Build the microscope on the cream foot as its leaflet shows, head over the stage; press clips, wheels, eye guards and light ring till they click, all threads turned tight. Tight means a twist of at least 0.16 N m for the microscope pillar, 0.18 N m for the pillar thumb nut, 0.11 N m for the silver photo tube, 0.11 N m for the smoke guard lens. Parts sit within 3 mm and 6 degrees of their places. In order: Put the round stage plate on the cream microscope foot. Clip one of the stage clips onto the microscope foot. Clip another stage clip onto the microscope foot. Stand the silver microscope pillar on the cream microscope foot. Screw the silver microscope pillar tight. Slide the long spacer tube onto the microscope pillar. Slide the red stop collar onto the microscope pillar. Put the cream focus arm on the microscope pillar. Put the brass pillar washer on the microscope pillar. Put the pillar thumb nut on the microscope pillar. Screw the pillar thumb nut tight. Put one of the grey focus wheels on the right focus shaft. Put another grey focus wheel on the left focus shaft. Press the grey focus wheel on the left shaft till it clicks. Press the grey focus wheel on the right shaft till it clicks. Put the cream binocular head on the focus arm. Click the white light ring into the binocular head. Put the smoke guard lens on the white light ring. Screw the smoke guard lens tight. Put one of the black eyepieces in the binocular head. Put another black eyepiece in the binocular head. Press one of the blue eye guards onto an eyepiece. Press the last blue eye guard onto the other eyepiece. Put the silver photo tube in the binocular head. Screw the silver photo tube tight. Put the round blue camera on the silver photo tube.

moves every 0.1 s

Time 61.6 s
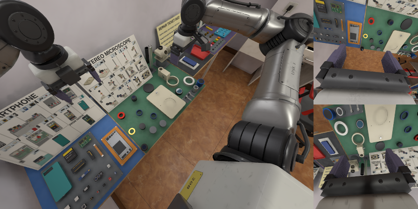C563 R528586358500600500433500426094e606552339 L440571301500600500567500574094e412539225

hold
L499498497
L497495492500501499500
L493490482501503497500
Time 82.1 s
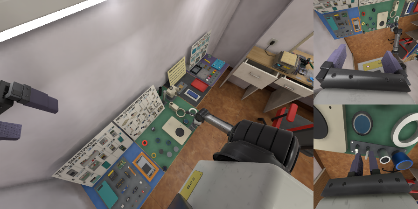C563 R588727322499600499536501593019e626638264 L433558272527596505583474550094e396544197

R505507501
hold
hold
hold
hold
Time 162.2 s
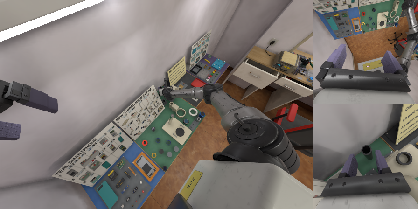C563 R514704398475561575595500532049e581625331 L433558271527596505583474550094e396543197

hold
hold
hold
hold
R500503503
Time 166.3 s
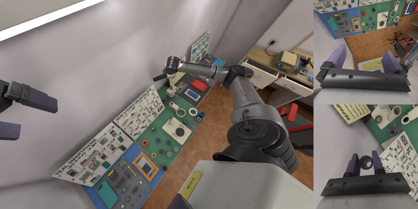C563 R524648388498591542516542411033e600600338 L433558271527596505583474550094e396543197

R505488466479538514500
R504491464479538512500
R504493461478538510500
R503495459476538509500
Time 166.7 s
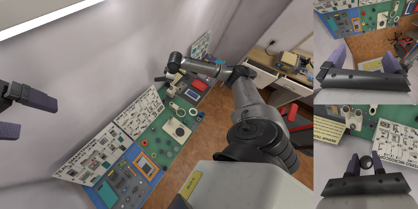C563 R526644372498599515462513408033e603600337 L433558271527596505583474550094e396543197

R502498457475538506500
R502500455474537503500
R502501452472536501500
R502501451471534498500
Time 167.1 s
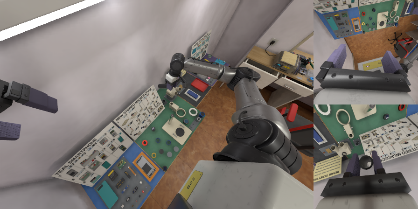C563 R527644354492598480422482441033e606601335 L433558272527596505583474550094e396543197

R502503449469532494500e508503494
R502504447468530490500
R505505447467527486500
R507506448467522483500
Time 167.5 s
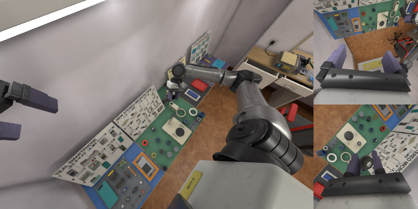C563 R528645335491584447404478481033e609603332 L433558272527596505583474550094e396544197

R509509456471516481500
R510511466476511482500
R508510479484506487500
R505508490492502493500
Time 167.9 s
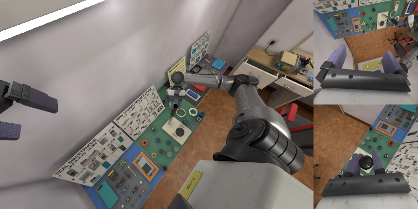C563 R532649320497562422400499503033e609607330 L433558271527596505583474550094e396544197

R502505497
hold
hold
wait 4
R500504500500501500500
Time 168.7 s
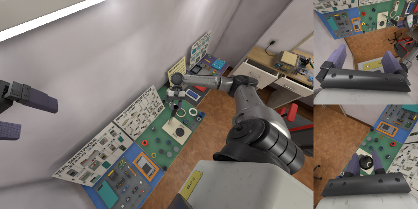C563 R532650319498562421400500503033e609608329 L433558271527596505583474550094e396544197

R499508501
R499512501
R499512501
R500510500
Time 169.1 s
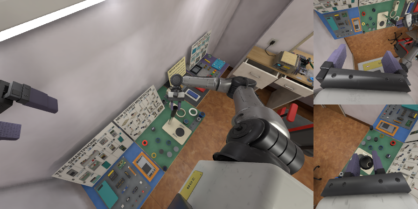C563 R532654320497562421400500504033e608610329 L433558272527596505583474550094e396544197

R500506500
R500503500
hold
hold
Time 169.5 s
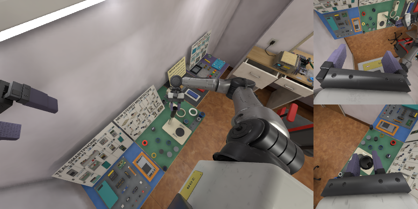C563 R532656320497562421400500503033e608611328 L433558272527596505583474550094e396544197

hold
R500504500
R500510500
R500519500
R500525500
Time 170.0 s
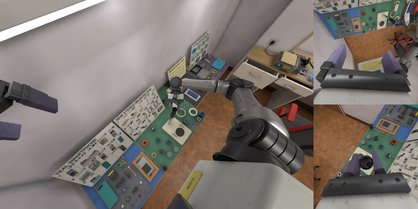C563 R532660320497562421400500503033e607613328 L433558272527596505583474550094e396544197

R500529500
R500530500
R500530500500500500500
R500530500
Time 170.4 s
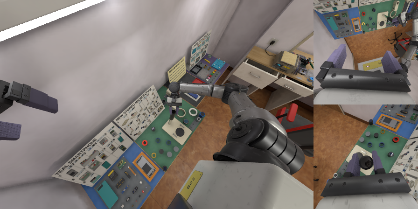C563 R532672320497561421400500503033e604619325 L433558272527596505583474550094e396543197

R500530499
R500529500
R501529500
R500530500
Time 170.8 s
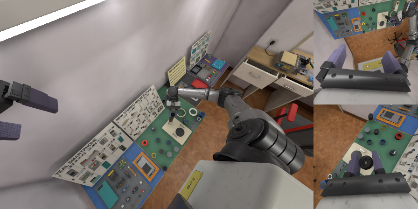C563 R532685320497561421400500503033e601625323 L433558272527596505583474550094e396544197

R500530500
R500530500
R500529500
R500529500
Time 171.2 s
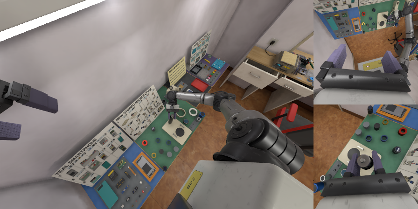C563 R532697320497561421400500503033e596631320 L433558272527596505583474550094e396544197

R500526500
R500523500
R500515500
R500508500
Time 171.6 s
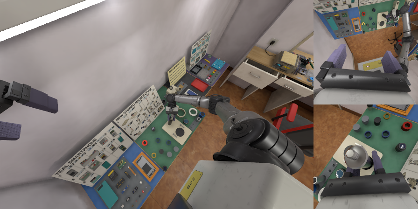C563 R532707320497561421400500503033e591635318 L433558271527596505583474550094e396544197

R500503500
hold
hold
R500500500
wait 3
R500500500500500500511
hold
R500501500
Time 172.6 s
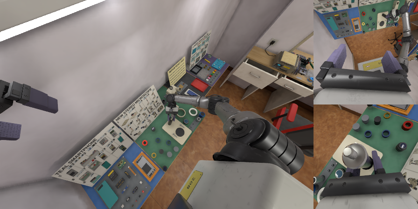C563 R532707320497561421400500503033e590635318 L433558271527596505583474550094e396544197

hold
hold
hold
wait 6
R500500504
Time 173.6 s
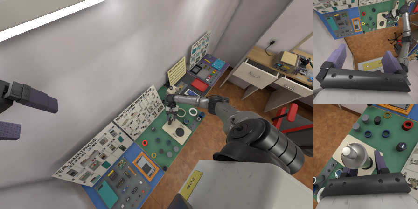C563 R532708320497561421400500503044e590635318 L433558272527596505583474550094e396544197

R500500510
R500500520
R498501527
R490505530
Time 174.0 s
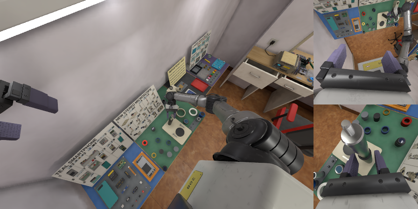C563 R532708327497561421400500503044e586635320 L433558272527596505583474550094e396544197

R479510526500501501518
R463511512500503503500
R453510497501504505500
R448506479501504505500
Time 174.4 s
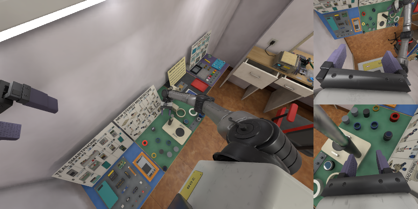C563 R521711333493561421400497506052e570638320 L433558272527596505583474550094e396544197

R449502466500505505500
R453501458500505503500
R457503454501505500500
R459508451501504497500e488513483
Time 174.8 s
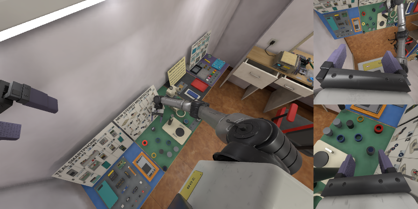C563 R501712320485561422401492513062e565644314 L433558272527596505583474550094e396543197

R461514450501504496500e482513482
R464521451501504495500e475513478
R468528454502504496500
R474532459501503497500
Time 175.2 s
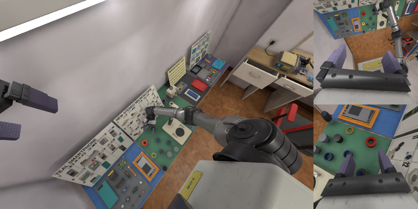C563 R483721297485563424402499519062e555649305 L433558271527596505583474550094e396543197

R480532467501502498500
R488524479
R494514488
R499506496
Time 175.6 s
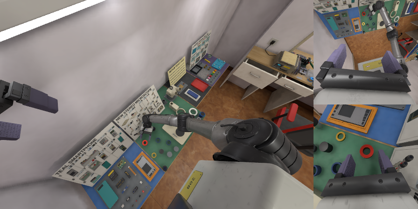C563 R477731287484564425402500520062e545652298 L433558272527596505583474550094e396544197

hold
R500500500
hold
hold
R499503498
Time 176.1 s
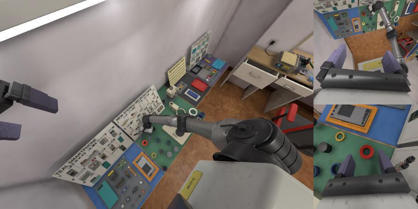C563 R477732287484564425402500520062e545652297 L433558271527596505583474550094e396544197

R498506494
R496509489
R496512485
R496514484
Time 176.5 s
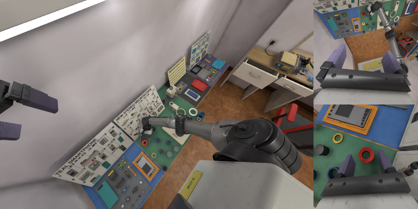C563 R476734284484564425402500520062e541652294 L433558272527596505583474550094e396544197

R497513484
R498510489
R499506493
R499503497
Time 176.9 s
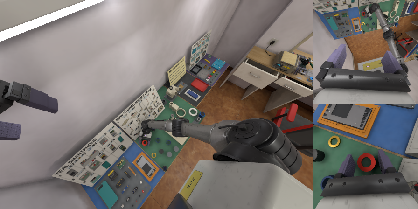C563 R475739278484564425402500520062e536652290 L433558271527596505583474550094e396544197

hold
hold
R500500501500500500470
hold
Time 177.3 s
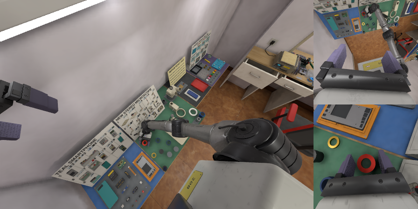C563 R475740277484564425402500520062e536652290 L433558272527596505583474550094e396544197

hold
hold
hold
hold
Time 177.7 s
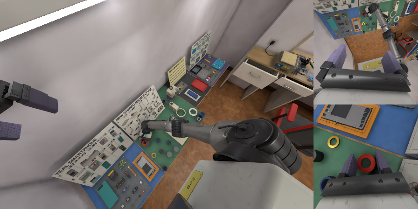C563 R475740278484564425402500520050e536652290 L433558271527596505583474550094e396544197

hold
hold
hold
hold
R501495500
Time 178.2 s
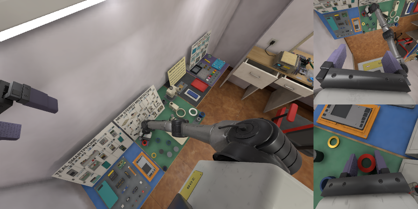C563 R475740278484564425402500520044e536652290 L433558271527596505583474550094e396544197

R502488501
R507476505500499500500
R511464510500498500500
R519453515500497500500e549496527
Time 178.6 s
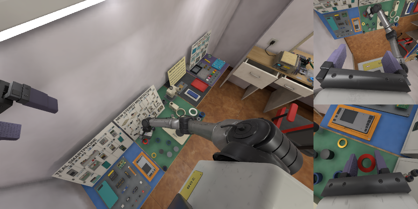C563 R478728280486565425402500519044e548654295 L433558271527596505583474550094e396544197

R525448519499496500500e548491530
R530448522499495500500e545487530
R532450524499494500500
R534452526499493500500
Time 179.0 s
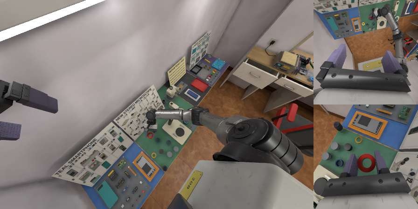C563 R491707289491565425401500512044e567649307 L433558271527596505583474550094e396544197

R537454528499493500500
R539457529499492500500
R541460530499492500500
R542462532499492500500
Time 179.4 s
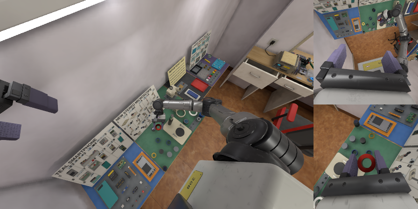C563 R505692299498565424400500502044e582639317 L433558271527596505583474550094e396544197

R543465533499492499500
R544469533499492499500
R543473533499492500500
R539482530500493500500
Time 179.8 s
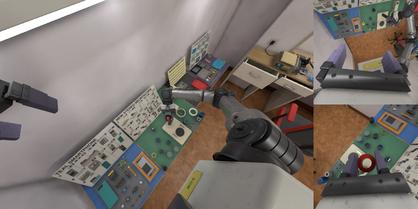C563 R523679312507564424400500491044e595627324 L433558271527596505583474550094e396544197

R531491524500494500500
R519500514
R509504507
hold
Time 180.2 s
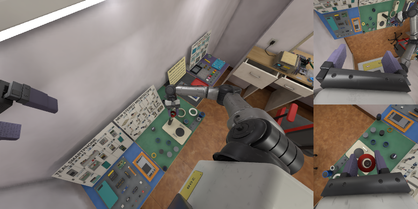C563 R532677319511564424401500486044e599622326 L433558271527596505583474550094e396544197

hold
R500500500
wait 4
R500504500
R500508500
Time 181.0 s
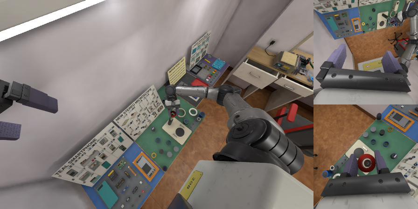C563 R532678319511564424401500486044e599622326 L433558272527596505583474550094e396544197

R500512500
R500513500
R500510500
R500506500
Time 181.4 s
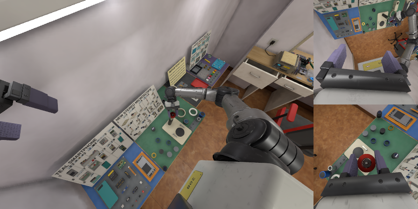C563 R532683319511564424401500486044e598624325 L433558271527596505583474550094e396543197

hold
hold
hold
R500505500
R500510500
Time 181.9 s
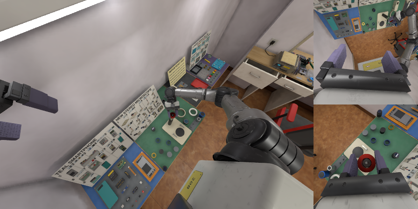C563 R532685319511564424401500486044e597625324 L433558272527596505583474550094e396544197

R500518500
R500523500
R500527500
R500527500
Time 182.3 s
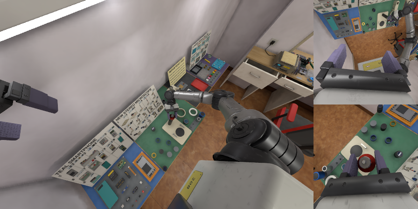C563 R532694319511564424401500486044e594629323 L433558271527596505583474550094e396543197

R500525500
R500521500
R499514500
R500507500
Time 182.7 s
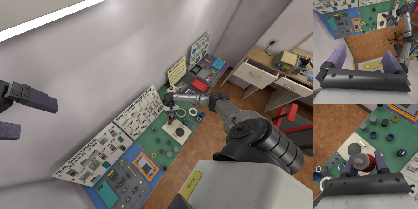C563 R532702319511564424401500486044e591633321 L433558271527596505583474550094e396543197

R500503500
R500501500
hold
hold
R500500500
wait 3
R500500500500500500512
hold
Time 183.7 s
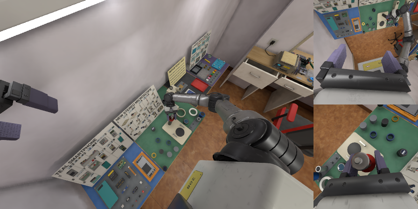C563 R532702319511564424401500486044e590633321 L433558271527596505583474550094e396544197

R500501500
hold
hold
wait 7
R500500504
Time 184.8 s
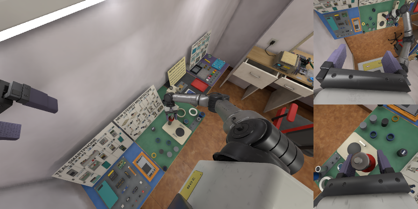C563 R532702319511564424401500486056e590633320 L433558272527596505583474550094e396543197

R499500509
R497500518
R496501525501499501500
R498504531504497503500
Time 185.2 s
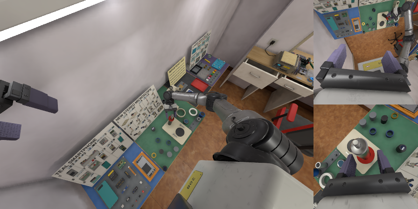C563 R531702326511565424401499485056e586633322 L433558271527596505583474550094e396544197

R502509534509493507506
R510515535516487512500
R517518535522482515500
R523519535526479517500
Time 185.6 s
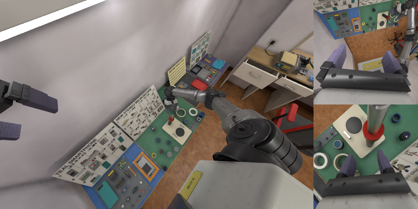C563 R535708340511580441406490468062e586630325 L433558271527596505583474550094e396544197

R526518535527478516500
R525519535528478515500
R522520535528479513500
R515521531525482510500
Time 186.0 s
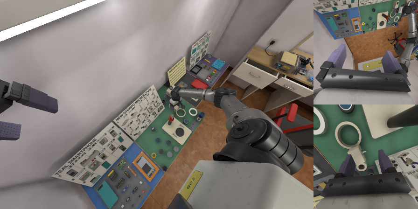C563 R544715353506596474421489440062e597626324 L433558272527596505583474550094e396544197

R509521526520486507500
R502518516513492504500
R500513508506497501500
R500506502502499500500
